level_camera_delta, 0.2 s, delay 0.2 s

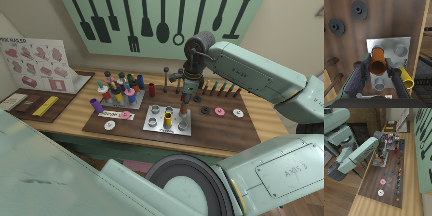R 111 385 337, 0 100 0, -19 0 -98, 34. Base. Head 26 52. Camera 514, 0 79 62, 100 0 0

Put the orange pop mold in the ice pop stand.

R500524501500500500495
